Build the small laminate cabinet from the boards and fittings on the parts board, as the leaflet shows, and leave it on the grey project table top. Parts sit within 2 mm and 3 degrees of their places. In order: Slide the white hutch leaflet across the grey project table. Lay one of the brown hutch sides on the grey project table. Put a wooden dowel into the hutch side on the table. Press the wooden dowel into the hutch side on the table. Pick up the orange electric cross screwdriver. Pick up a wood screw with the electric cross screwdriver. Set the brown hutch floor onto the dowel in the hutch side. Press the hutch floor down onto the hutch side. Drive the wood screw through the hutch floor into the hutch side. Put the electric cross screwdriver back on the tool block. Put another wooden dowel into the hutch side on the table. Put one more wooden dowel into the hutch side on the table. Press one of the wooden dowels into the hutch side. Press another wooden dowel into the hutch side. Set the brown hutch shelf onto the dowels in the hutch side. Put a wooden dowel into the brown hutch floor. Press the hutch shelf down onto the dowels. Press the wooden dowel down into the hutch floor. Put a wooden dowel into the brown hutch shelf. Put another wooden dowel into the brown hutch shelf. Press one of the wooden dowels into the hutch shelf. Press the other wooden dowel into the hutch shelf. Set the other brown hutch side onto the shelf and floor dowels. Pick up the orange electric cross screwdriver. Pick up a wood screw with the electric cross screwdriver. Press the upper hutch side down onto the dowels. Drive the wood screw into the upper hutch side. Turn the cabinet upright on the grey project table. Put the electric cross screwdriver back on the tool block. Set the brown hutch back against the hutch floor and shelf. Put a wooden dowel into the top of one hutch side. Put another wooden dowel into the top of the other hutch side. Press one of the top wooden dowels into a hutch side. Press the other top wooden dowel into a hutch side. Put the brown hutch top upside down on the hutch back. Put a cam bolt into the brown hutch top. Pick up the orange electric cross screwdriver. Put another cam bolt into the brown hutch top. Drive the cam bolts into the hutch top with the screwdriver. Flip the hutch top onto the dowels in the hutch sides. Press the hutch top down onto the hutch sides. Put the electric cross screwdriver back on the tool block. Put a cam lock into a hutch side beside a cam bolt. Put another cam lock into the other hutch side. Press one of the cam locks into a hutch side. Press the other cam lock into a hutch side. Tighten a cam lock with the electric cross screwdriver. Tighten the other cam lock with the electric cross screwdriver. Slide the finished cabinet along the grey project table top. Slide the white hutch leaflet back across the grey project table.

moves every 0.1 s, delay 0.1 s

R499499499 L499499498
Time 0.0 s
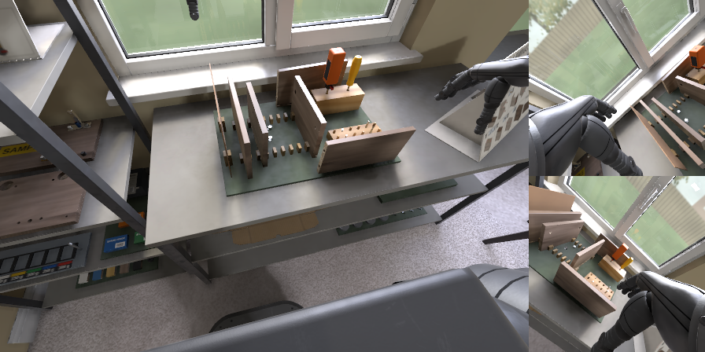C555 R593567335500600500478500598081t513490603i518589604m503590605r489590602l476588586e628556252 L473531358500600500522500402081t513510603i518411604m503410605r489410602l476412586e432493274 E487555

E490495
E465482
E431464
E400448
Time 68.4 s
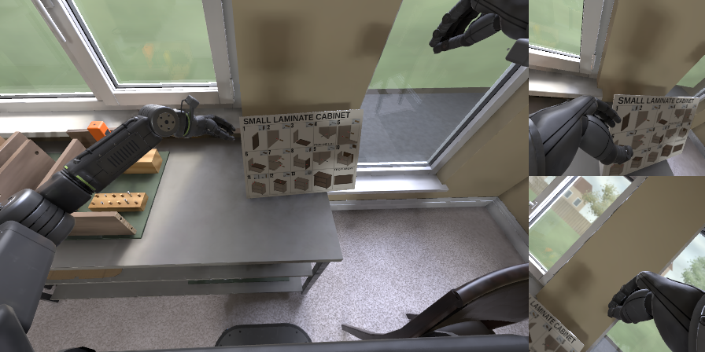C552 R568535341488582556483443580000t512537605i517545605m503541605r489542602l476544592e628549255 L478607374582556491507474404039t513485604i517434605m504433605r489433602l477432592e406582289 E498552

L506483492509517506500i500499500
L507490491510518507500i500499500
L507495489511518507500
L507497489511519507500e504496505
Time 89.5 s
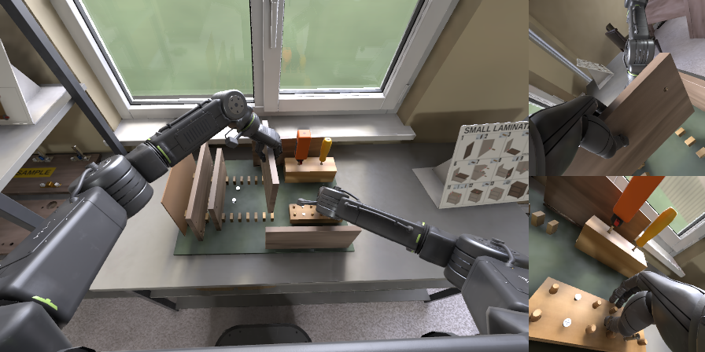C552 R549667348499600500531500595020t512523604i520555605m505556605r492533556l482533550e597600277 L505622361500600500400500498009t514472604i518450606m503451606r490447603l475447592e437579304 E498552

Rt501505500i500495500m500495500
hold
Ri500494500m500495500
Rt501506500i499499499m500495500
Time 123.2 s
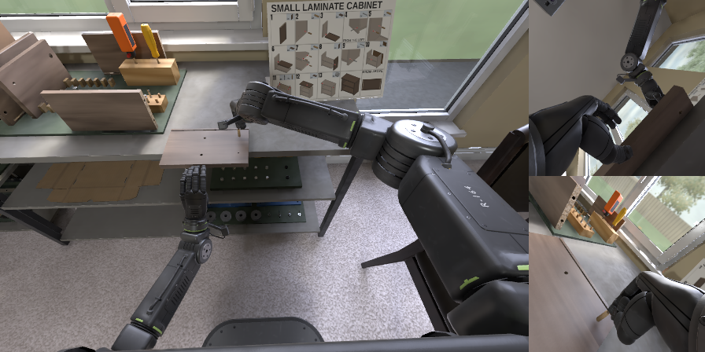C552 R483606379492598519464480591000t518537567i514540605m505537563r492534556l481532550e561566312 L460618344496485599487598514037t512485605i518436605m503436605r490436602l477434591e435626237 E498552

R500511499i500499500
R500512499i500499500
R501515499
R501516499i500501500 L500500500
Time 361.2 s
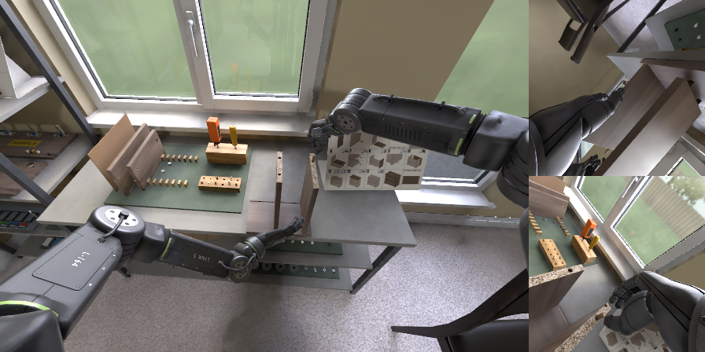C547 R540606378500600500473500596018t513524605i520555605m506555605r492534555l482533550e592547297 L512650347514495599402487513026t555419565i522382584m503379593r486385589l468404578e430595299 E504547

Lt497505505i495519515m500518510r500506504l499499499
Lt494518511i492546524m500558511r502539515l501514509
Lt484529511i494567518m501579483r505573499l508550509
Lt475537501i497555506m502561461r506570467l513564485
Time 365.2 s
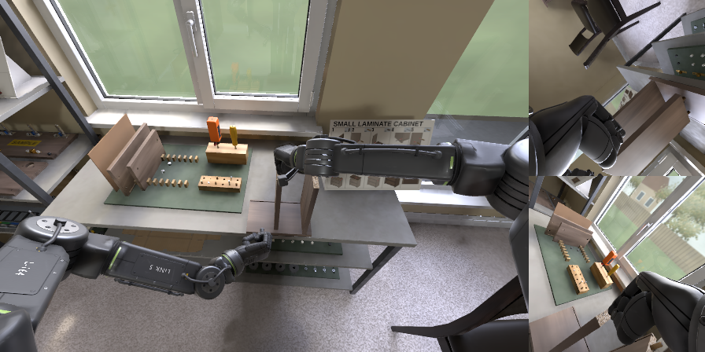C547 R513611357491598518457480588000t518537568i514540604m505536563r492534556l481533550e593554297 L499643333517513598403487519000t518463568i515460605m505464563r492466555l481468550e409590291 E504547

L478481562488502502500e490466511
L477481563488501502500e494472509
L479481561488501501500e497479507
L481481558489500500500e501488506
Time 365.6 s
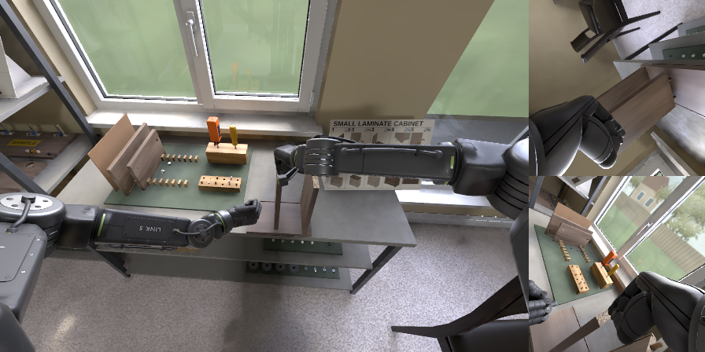C547 R513611357491598518457480588000t518537568i514540604m505536563r492534556l481533550e593554297 L491638354519527594403488522000t518463568i515460605m505464563r492466555l481468550e405579295 E504547

L485481553488499498500e503499503
L490481546488498496500e505513498
L494481539487496493500e507519497
L499480531487493490500e510516500
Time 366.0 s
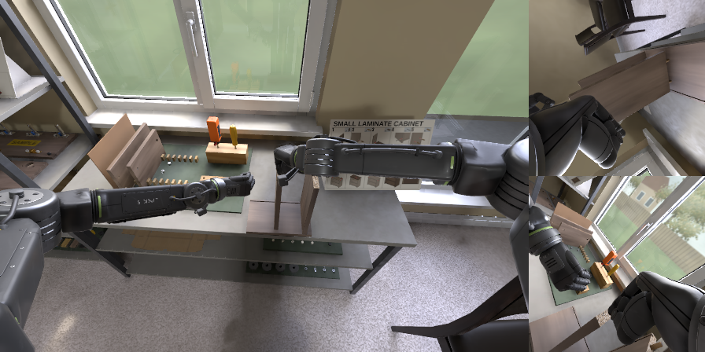C547 R513611357491598518457480588000t518537568i514540604m505536563r492534556l481533550e593554297 L487632372519539590403494523000t518463568i515460605m505464563r492466555l481468550e405577296 E504547

L504479524487491487500e511505506
L509479519488490486500e512494511
L511478517488489485500
L513478516487489484500
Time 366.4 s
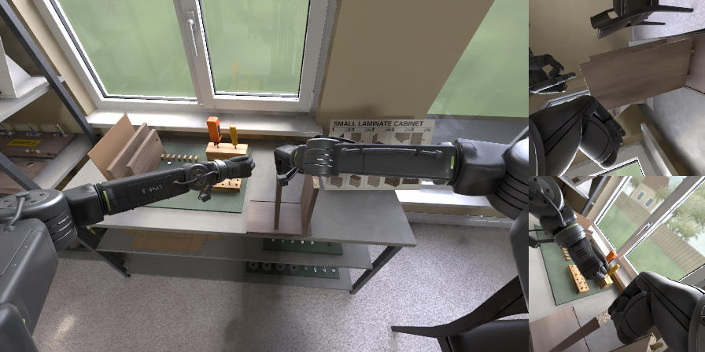C547 R513611357491598518457480588000t518537568i514540604m505536563r492534556l481533550e593554297 L488626380517550585401511513000t518463568i515460605m505464563r492466555l481468550e408579297 E504547

L512478515487489484500
L513478514487489484500
L513479513487489485500
L514480512486490486500
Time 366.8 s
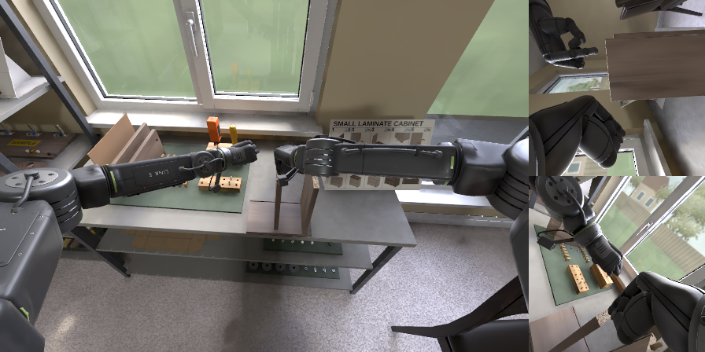C547 R513611357491598518457480588000t518537568i514540604m505536563r492534556l481533550e593554297 L492620386517559579405530498000t518463568i515460605m505464563r492466555l481468550e412572302 E504547

L513482510485491488500
L514483507484492489500
L515485505483492491500
L516487502482493493500
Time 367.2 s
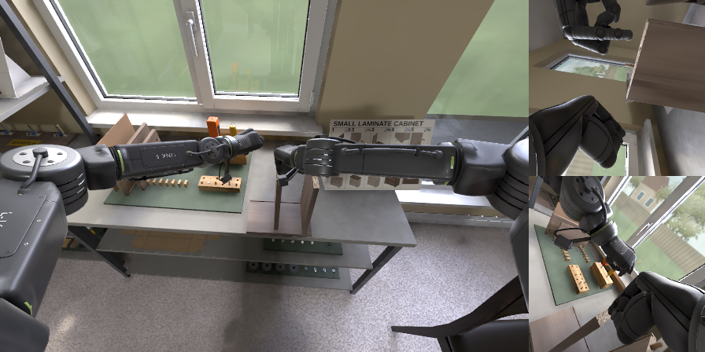C547 R513611357491598518457480588000t518537568i514540604m505536563r492534556l481533550e593554297 L496614389518570569411541482000t518463568i515460605m505464563r492466555l481468550e418564307 E504547

L517489499481494495500
L517491497480495496500
L517493495479496498500
L518495493478497499500
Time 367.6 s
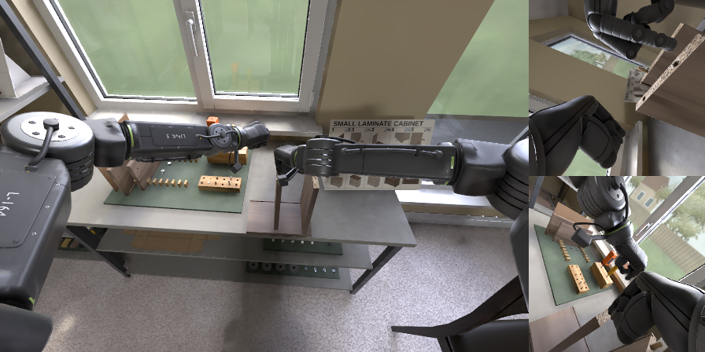C547 R513611357491598518457480588000t518537568i514540604m505536563r492534556l481533550e593554297 L502612389519582553415541467000t518463568i515460605m505464563r492466555l481468550e425553311 E504547

L518496491477498500500
L519497490477499501500
L518497490478499501500
L516497491480499501500
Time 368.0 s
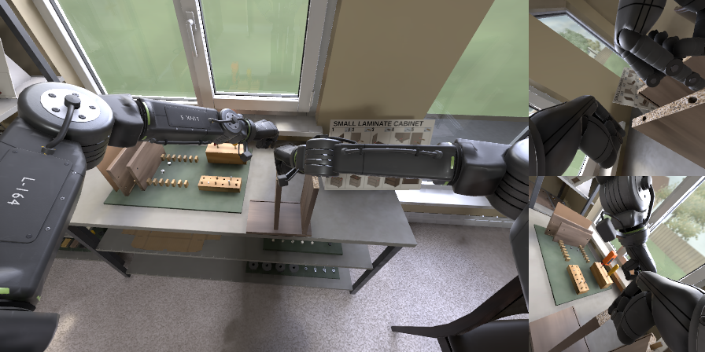C547 R513611357491598518457480588000t518537568i514540604m505536563r492534556l481533550e593554296 L508611385518593530416531456000t518463568i515460605m505464563r492466555l481468550e435544313 E504547

L513497492484499501500
L510498494488500501500
L506499495492500500500
L503499497
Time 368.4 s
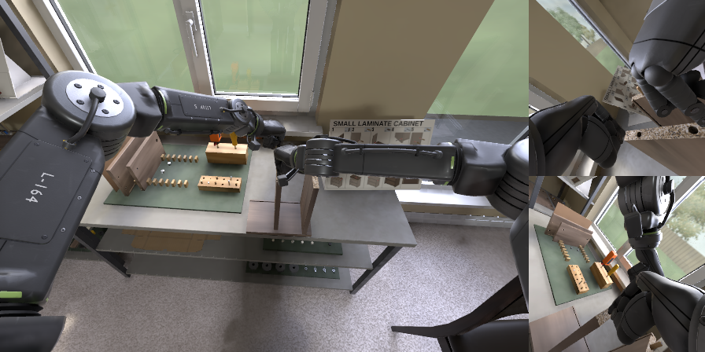C547 R513611357491598518457480588000t518537568i514540604m505536563r492534556l481533550e593554296 L512611383517598513416521450000t518463568i515460605m505464563r492466555l481468550e443541314 E504547

Le501507501
hold
hold
hold
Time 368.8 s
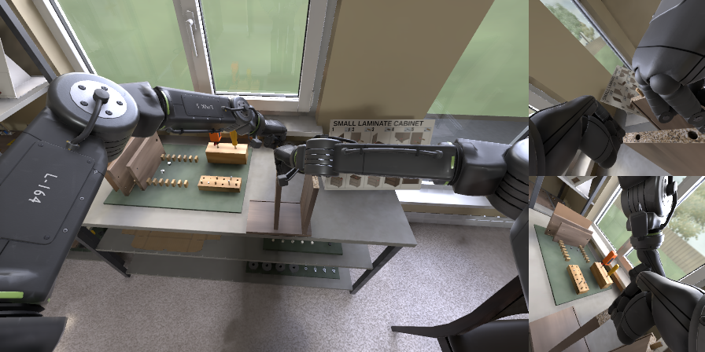C547 R513611357491598518457480588000t518537568i514540604m505536563r492534556l481533550e593554296 L513611383518598510416520449000t518463568i515460605m505464563r492466555l481468550e444542314 E504547

hold
R501504499 L501504497
R501509499501501500500 L502509497500501500500
R501513499 L502512497
R501513499 L501513498e501516501
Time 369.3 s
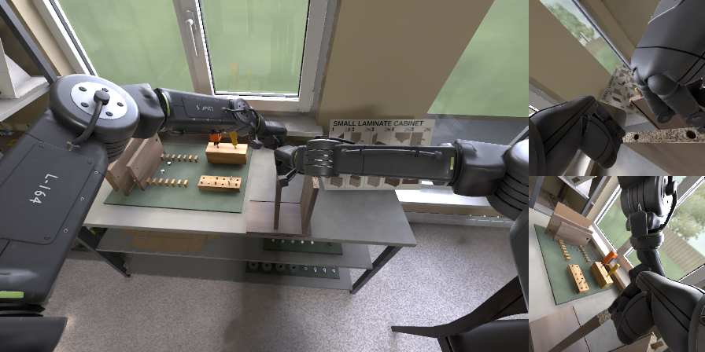C547 R513612357491598518457480588000t518537568i514540604m505536563r492534556l481533550e593554296 L513612382518598510416520450000t518463568i515460605m505464563r492466555l481468550e444543314 E504547

R500513499 L500512498e501516502
R500512498 L499513498
R500515498i500501500 L499515499
R500517499 L500518499
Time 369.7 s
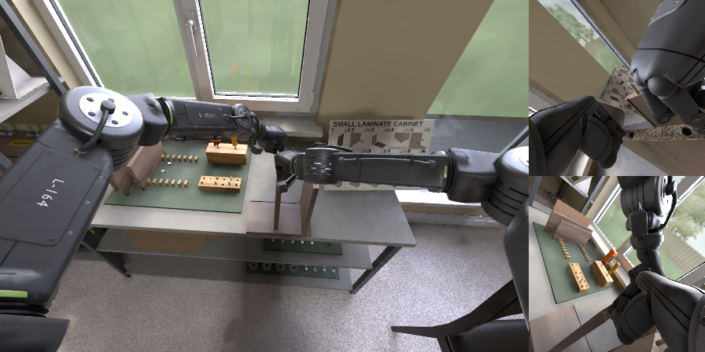C547 R513616358491598519458479588000t518537568i514540605m505536563r492534556l481533550e593558297 L514616383518598511416521450000t518463568i514459605m505464563r492466555l481468550e444547315 E504547

R500520501 L501521500
R500522501 L500523500i500501500
R500525501i500498499 L500526500
R500526501 L500527500
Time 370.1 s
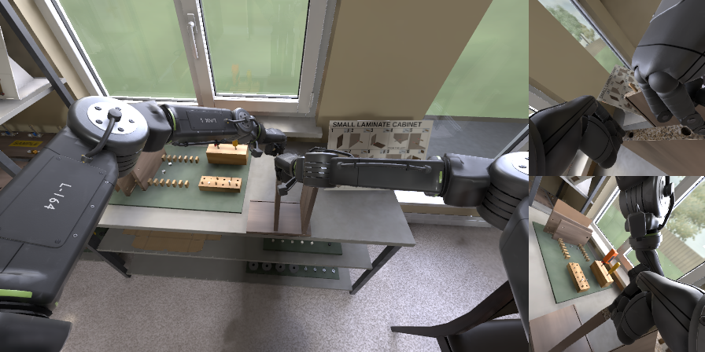C547 R513618359491597520458478588000t518537568i514542605m505536563r492534556l481533550e592560299 L514618384519598512416522450000t518463568i514459605m505464563r492466555l481468550e444551317 E504547

R500525501 L500526500
L501525501i500502499
hold
Ri501496499
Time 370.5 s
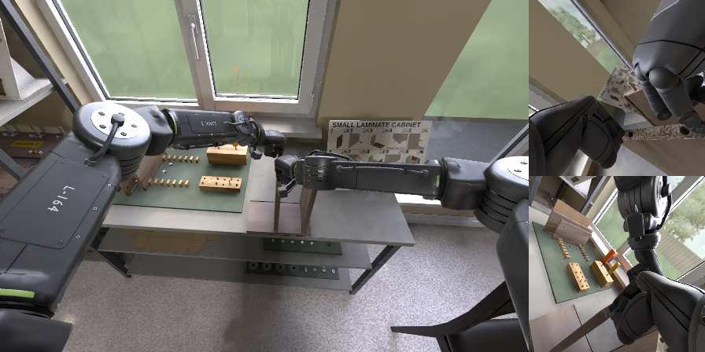C547 R513619360490597522458476588000t518537568i514543605m505536563r492534556l481533550e593562300 L514619385519597513417523450000t518463568i514458605m505464563r492466555l481468550e445553318 E504547

Ri501495499 L501525501i500502500
Li500501500
Li501503499
Ri501494498
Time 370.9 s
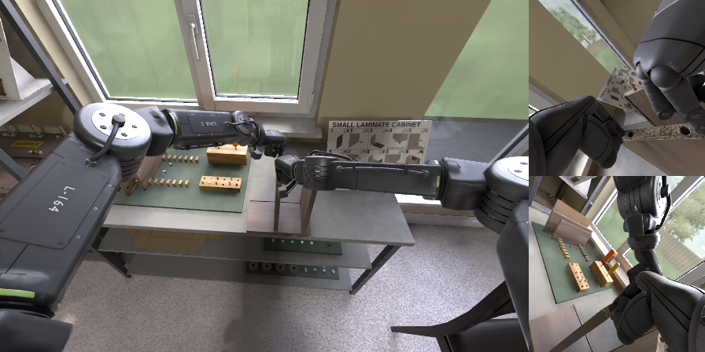C547 R513619360490597522458476588000t518537568i514543605m505536563r492534556l481533550e593562300 L514619386519597513417523450000t518463568i514459605m505464563r492466555l481468550e445553318 E504547

Ri501495498
Ri501494498
R499516503i501492497e495500503 L501517501i501504499
R499504503i501494498e497491503 L501505501
